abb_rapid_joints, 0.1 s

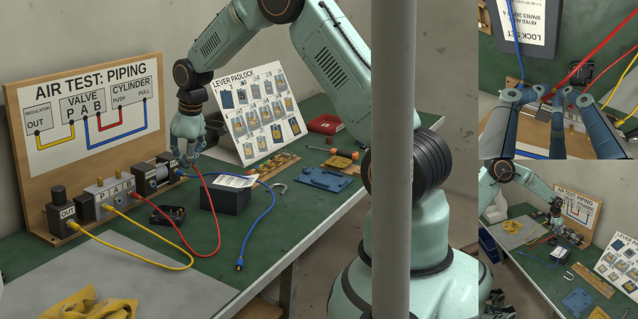R joints 8 32 92 1 40 -92, 562 -86 144, 16 -4 -99, 12 99 -2, 5, tips 0 -23 145, 4 0 147, -5 1 149. Torso joints 280. Base. Camera -247 815 676, 53 -75 -40, -81 -58 2
MoveAbsJ [8.2,31.9,91.7,0.6,39.5,-91.6], vmax, fine, tool0;
g_MoveTo 5.3;
Set_thumb [0.0,-22.6,145.4];
Set_index [4.0,0.1,147.1];
Set_middle [-5.4,0.9,148.5];
Set_torso [279.7];
Set_base [0.0,0.0,0.0];

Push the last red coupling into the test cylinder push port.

MoveAbsJ [6.8,38.6,85.6,3.0,36.9,-105.7], vmax, fine, tool0;
g_MoveTo 38.0;
Set_thumb [0.0,4.2,130.5];
Set_index [-32.8,-18.8,111.1];
Set_middle [33.6,-20.0,109.6];
